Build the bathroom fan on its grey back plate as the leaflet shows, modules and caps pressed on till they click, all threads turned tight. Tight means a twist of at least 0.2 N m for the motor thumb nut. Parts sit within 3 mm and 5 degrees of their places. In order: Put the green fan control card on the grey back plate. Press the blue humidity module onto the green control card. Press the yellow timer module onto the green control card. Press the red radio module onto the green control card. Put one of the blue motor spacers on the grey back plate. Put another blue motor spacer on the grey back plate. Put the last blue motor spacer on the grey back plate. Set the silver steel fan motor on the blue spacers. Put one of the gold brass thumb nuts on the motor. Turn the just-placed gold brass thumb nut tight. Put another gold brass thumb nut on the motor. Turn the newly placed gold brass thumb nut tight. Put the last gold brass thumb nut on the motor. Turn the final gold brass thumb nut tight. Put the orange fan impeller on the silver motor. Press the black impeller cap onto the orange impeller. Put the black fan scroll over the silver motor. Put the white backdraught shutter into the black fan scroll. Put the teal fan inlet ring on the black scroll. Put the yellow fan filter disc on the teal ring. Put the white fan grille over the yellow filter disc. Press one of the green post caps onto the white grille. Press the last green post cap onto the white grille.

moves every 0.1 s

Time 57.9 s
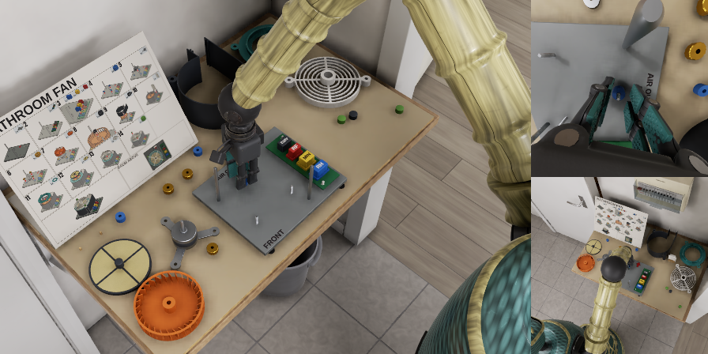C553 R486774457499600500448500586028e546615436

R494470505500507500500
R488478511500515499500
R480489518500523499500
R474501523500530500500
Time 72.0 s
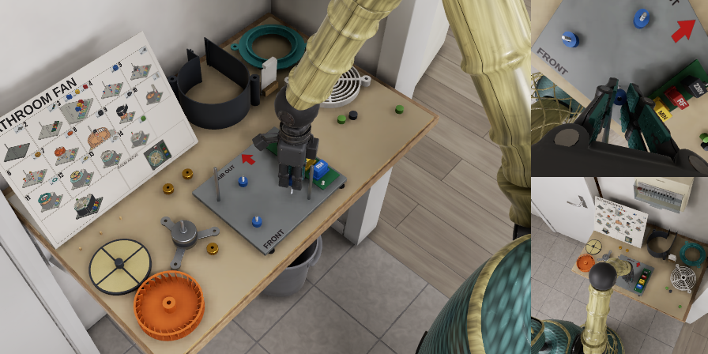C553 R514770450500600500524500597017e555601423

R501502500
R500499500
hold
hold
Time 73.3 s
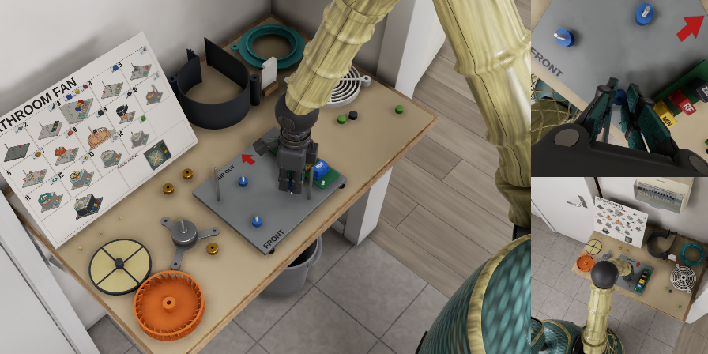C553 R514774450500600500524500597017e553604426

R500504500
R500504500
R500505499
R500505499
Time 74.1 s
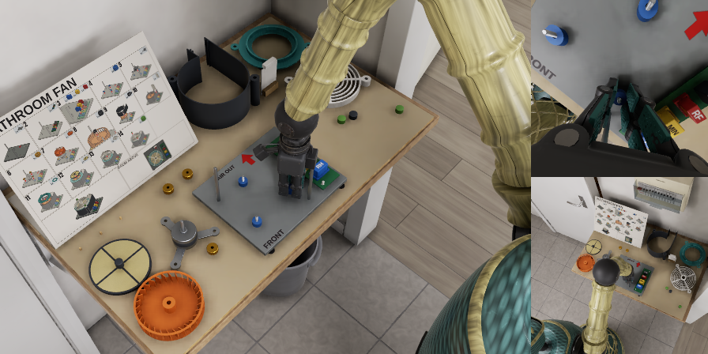C553 R514778450500600500524500597017e550607428

R500504499
R500504499
hold
hold
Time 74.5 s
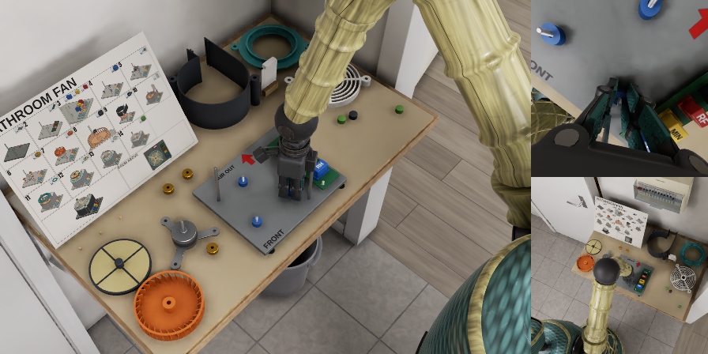C553 R514780450500600500524500597017e548609428

R500499500500500500511
hold
R500498500
R500497500
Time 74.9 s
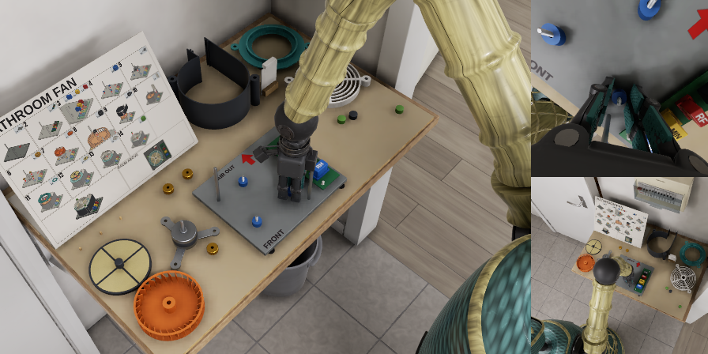C553 R514779450500600500524500597028e549608428

R500492499
R500484499
R497474498
R491466495500500500540
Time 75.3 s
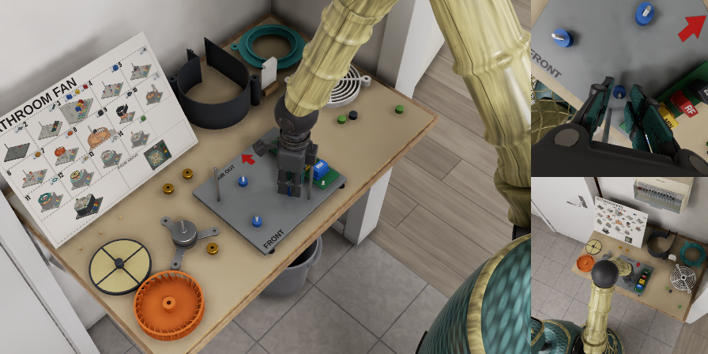C553 R513773450500600500524500597028e553604425

R480465489500500500540
R470469485500500500536
R464472482
R463473482
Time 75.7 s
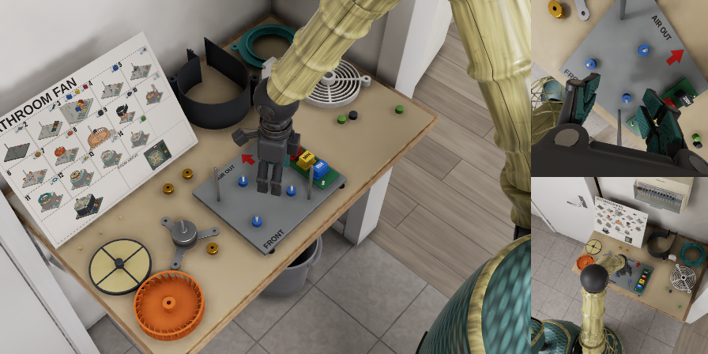C553 R502758444500600500524500597068e556597414

R463473481
R462473480e493495474
R460475480e490497475
R459480479e488501480
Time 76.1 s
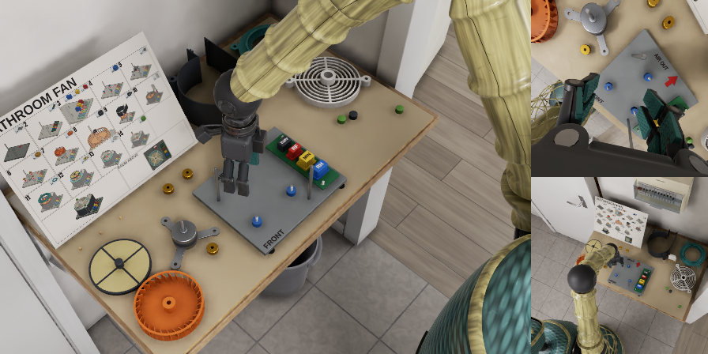C553 R485747436500600500524500597070e552595402

R459492479
R459505480
R460517480
R463525481
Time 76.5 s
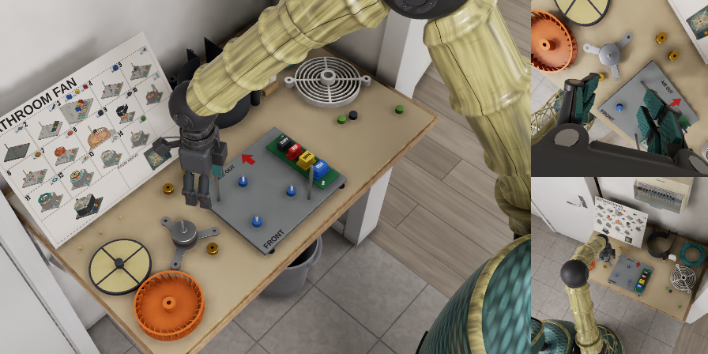C553 R467748427500600500524500597070e541600396

R469529484
R476529488
R485525493
R493518497
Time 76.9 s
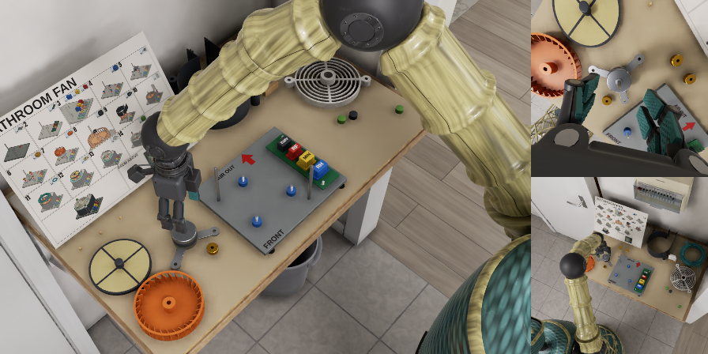C553 R455760421500600500524500597070e529610395

R498509499
R500503500
R501500500
hold
R500501500
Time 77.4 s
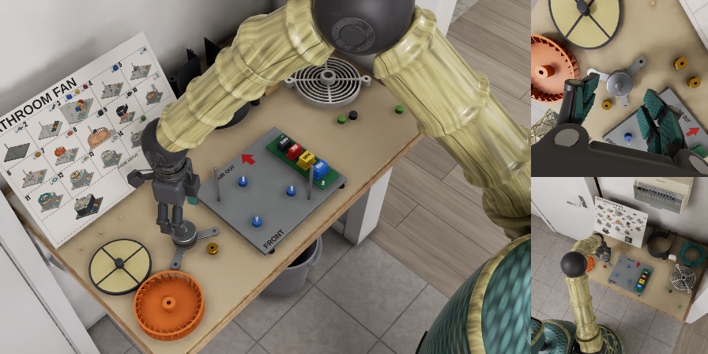C553 R455762421500600500524500597070e528611395

R501507500
R501513500
R501520501
R501524501
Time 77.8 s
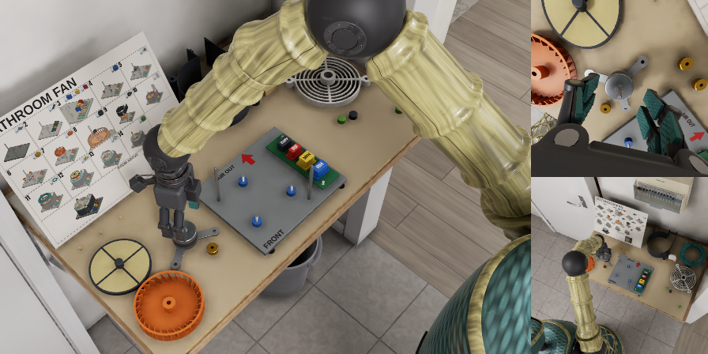C553 R455768421500600500524500597070e525614397

R500527500
R499526499
R500522499
R500516500
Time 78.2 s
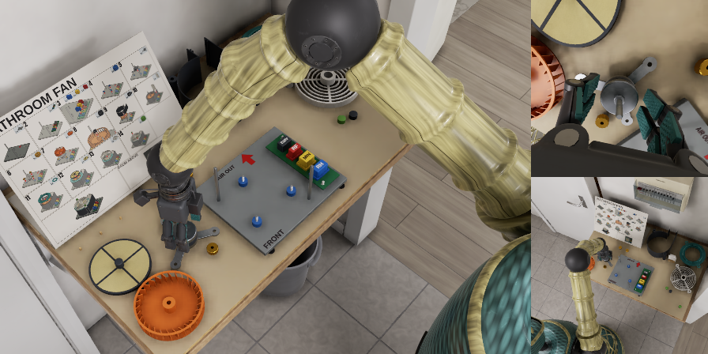C553 R455779421500600500524500597070e519621399

R500509500
hold
hold
R501499500501499500460
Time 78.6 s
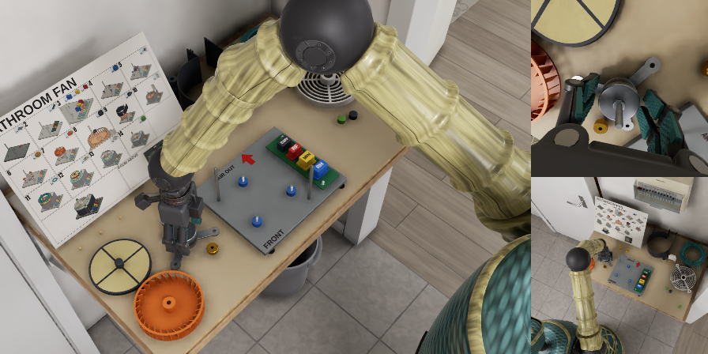C553 R455781421500600500524500597070e518623399

R500499500501499500460
R500500500500500500460
R500500500500500500490
R500499500500500500490
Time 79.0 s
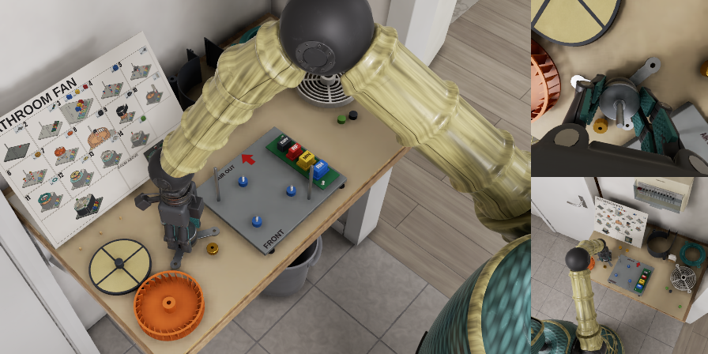C553 R455781421500600501523500597053e518623398

R500492500500500500490
R502484501
R506472503
R511461505
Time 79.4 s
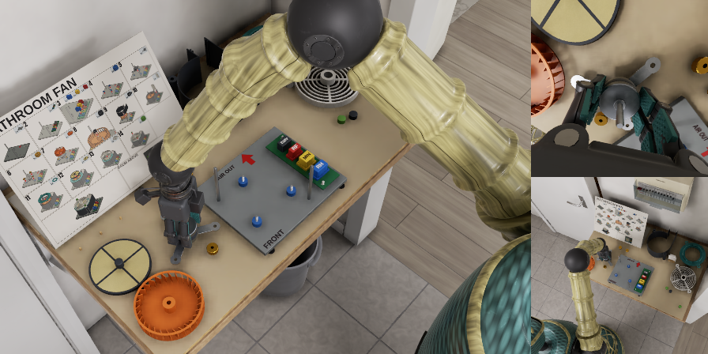C553 R456775422499600501523499597053e522618398

R518456509
R522456512
R524456514
R525456514
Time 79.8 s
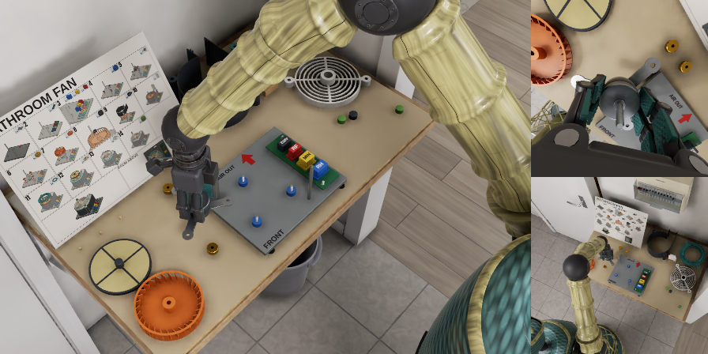C553 R465756427499600501523500597053e536605398

R527458514
R529462515
R533473519
R538488522
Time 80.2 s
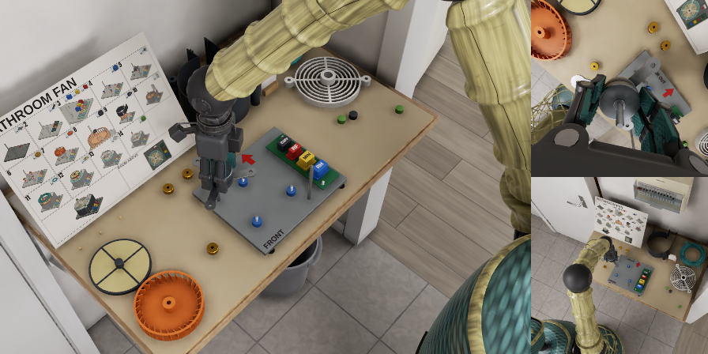C553 R478741434499600501523499597053e553594400

R536505520
R530519518
R525533514
R521540512
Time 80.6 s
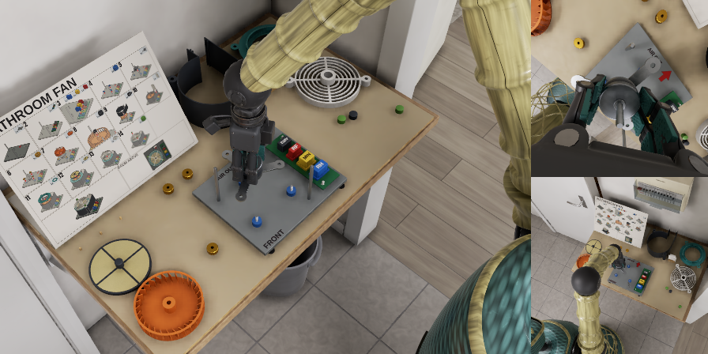C553 R492749442499600500523500597053e556594408

R517541510500500500500
R514537508
R509528504500501500500
R504518501
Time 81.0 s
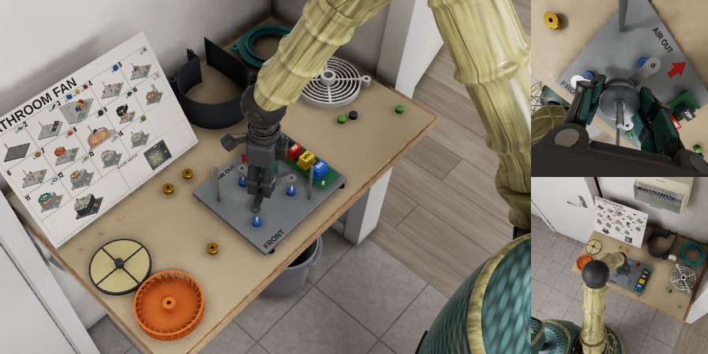C553 R498766445499600500524500597053e550602417

R501508499
hold
hold
hold
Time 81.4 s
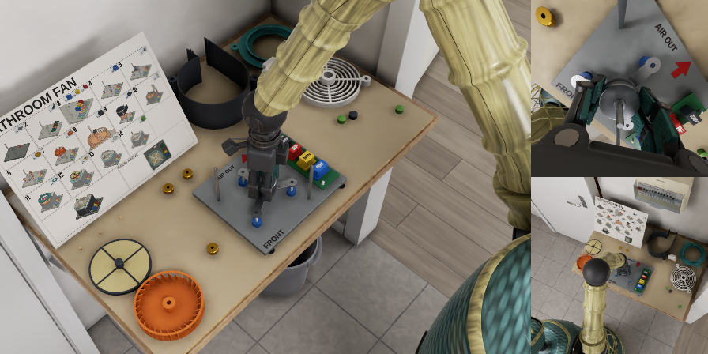C553 R498768445499600500524500597053e548604418

hold
R500500499500499500500
R500503499
R500504500
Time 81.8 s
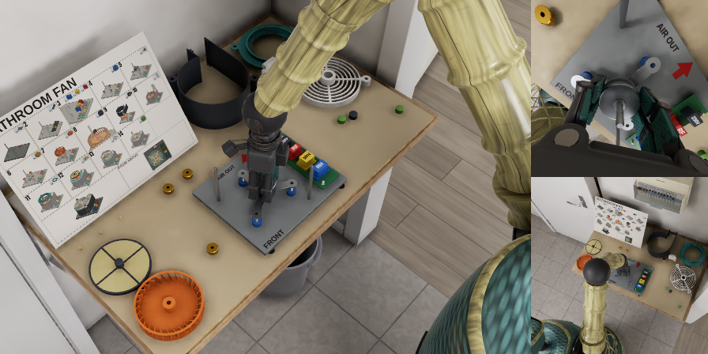C553 R498769445499600500523500597053e547604418

R500504500
R500503500
R500502499
R500502499
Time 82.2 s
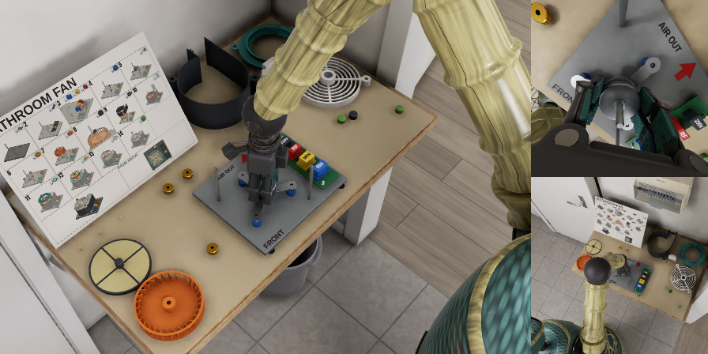C553 R498771445499600500523500597053e546605419

R500503499
R500503500
R500503500
R501502500
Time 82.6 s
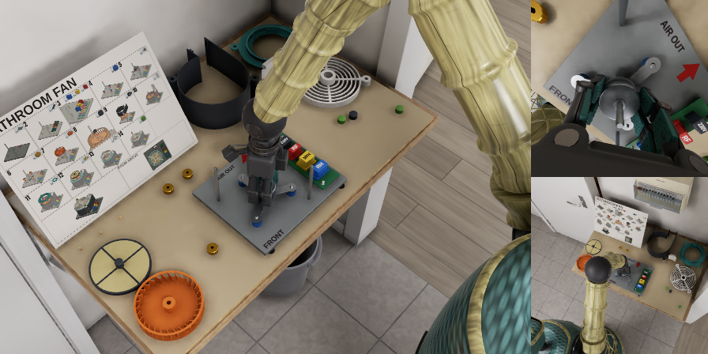C553 R498773445499600500523500597053e545607420

R501502499
R500502499
hold
R500499500
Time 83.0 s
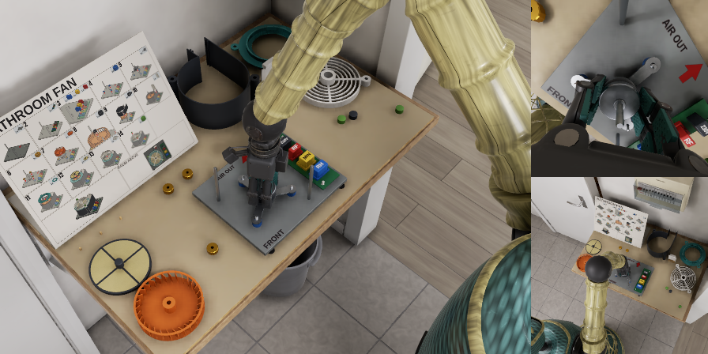C553 R498774445499600500523500597053e544608420

hold
hold
R500499499501500500511
hold
R500498499500500500500
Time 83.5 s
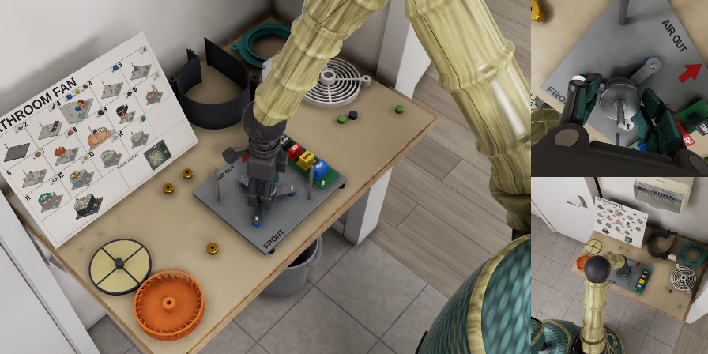C553 R498774445499600501523499597064e543607419

R501497500
R500491501
R500481500
R500468498
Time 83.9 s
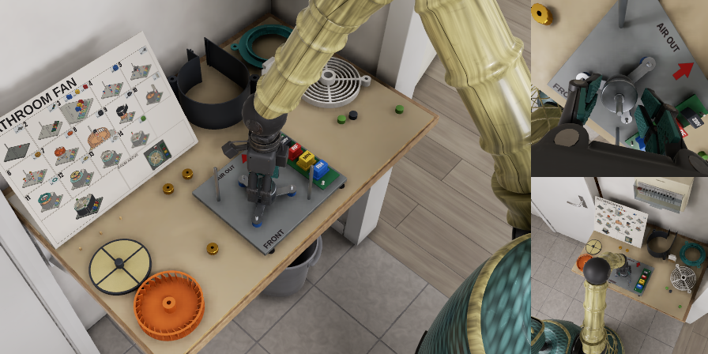C553 R498768445499600500523500597064e547605418

R499458497500500500473
R495459494
R490467489
R481482479e498493476
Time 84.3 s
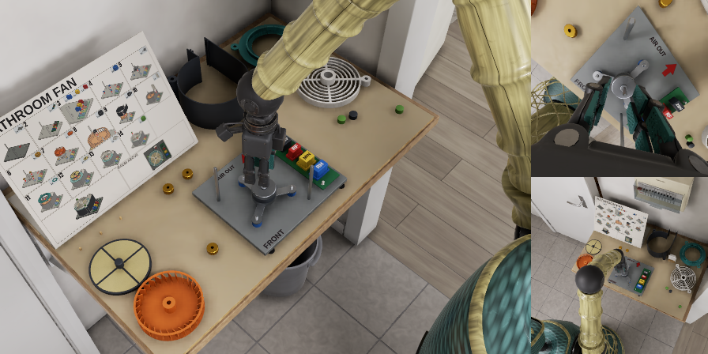C553 R495752442499600501523500597037e556596411

R473496469
R470512465
R470523465
R471530466
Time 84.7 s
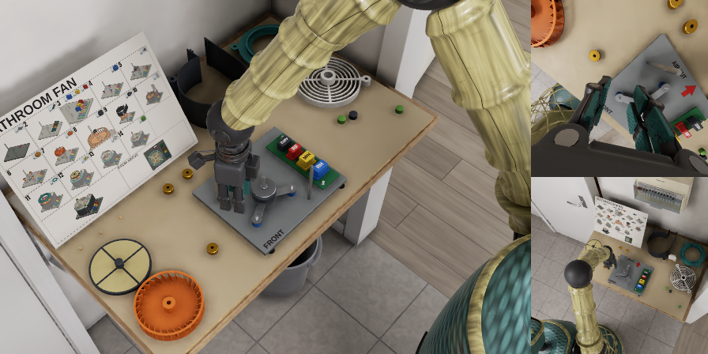C553 R482759427500600501523499597037e545599400

R471533467
R473534470
R478533474
R487527484
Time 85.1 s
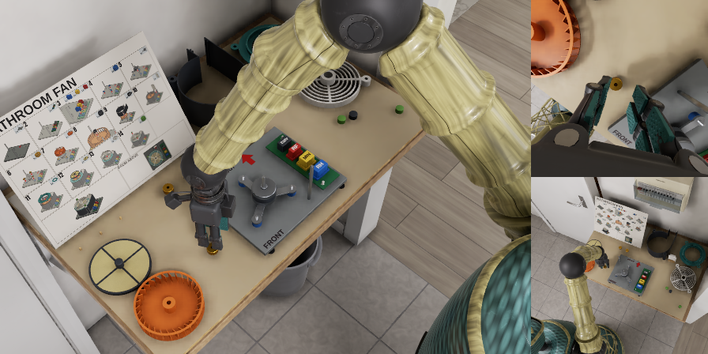C553 R472773414500600501523499597037e530609394

R494520493
R498511499
hold
R500500500500501500500
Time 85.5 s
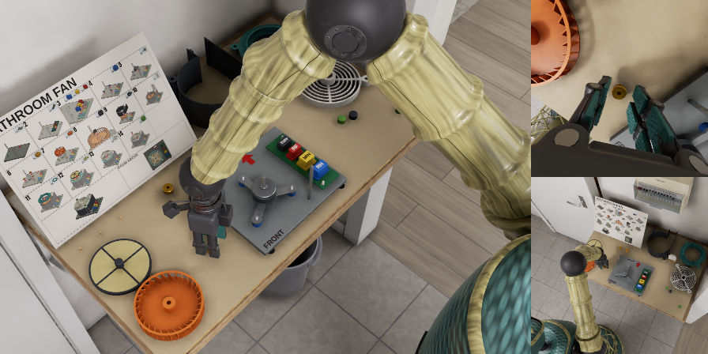C553 R471777414500600500523500597037e525613395

hold
hold
R501505500
R501510500
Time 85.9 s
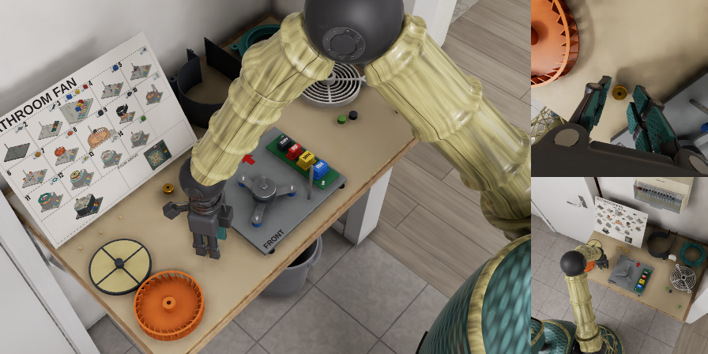C553 R471779413500600500524500597037e525614395

R501512500
R501511500500500500463
R501507500
R500502500
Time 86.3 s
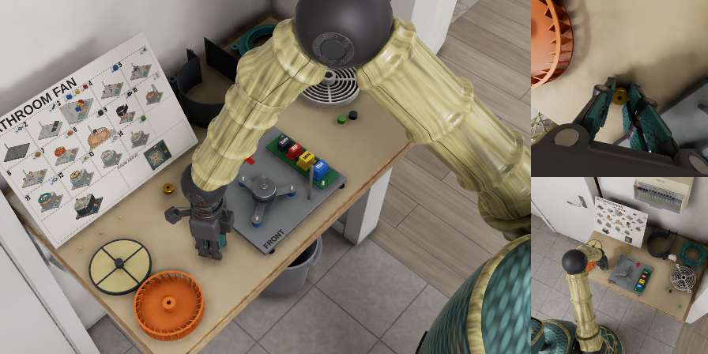C553 R471782414500600500524500597022e522617396

hold
R500499500
R500493500500499500500
R501485500500497500500
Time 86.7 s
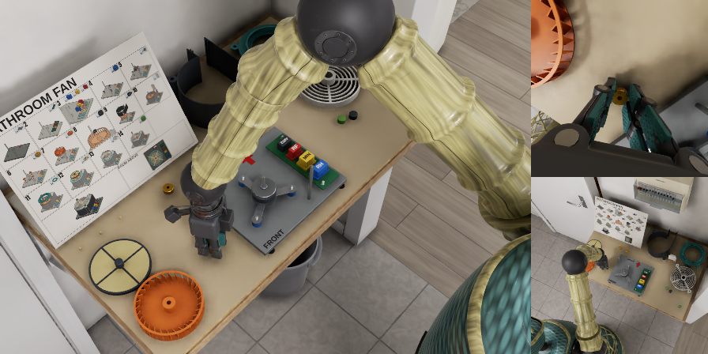C553 R471780414500600500523500597021e523616396

R504480502500490500500
R508480505500482500500
R511484508500474500500
R514487510500468500500
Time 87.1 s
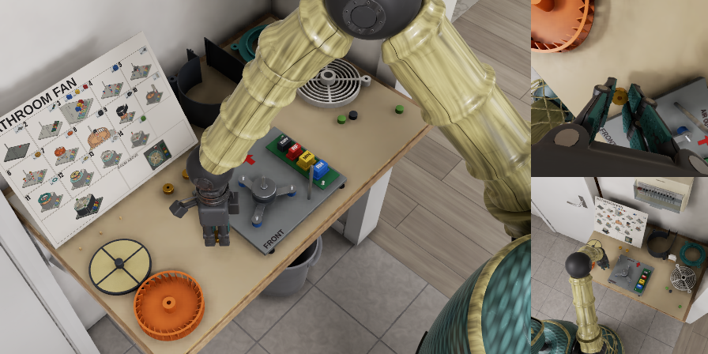C553 R475773416499600500491500600021e531610401

R516490509500465499500
R515490510500465499500
R515490510500464500500
R515491510500464500500
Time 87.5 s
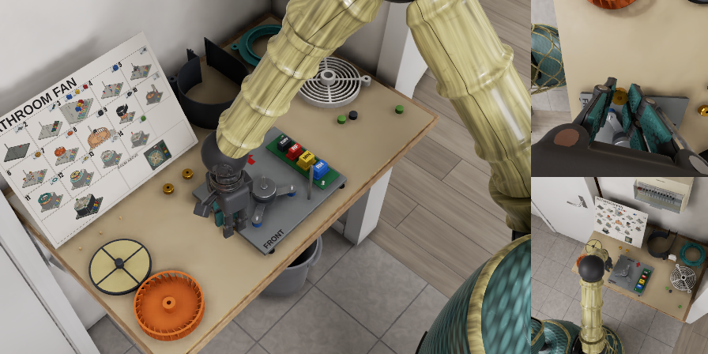C553 R482768421499600500440500580021e541607414

R516491510500464500500
R516491510500465499500
R515490510501465500500
R515491510501465500500
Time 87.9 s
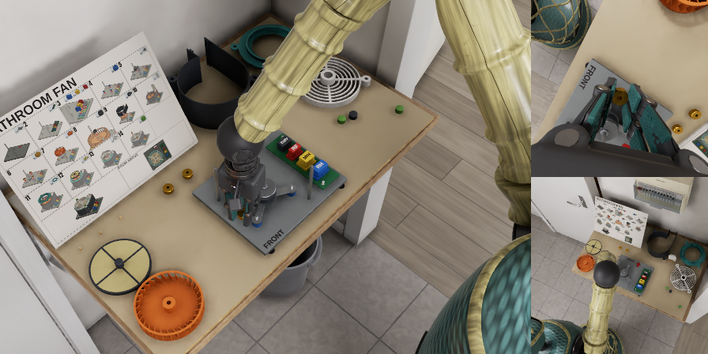C553 R489764425499600500407499537021e553605427

R515493509500466499500
R513496509500469500500
R510503507500476500500
R507509504500483500500
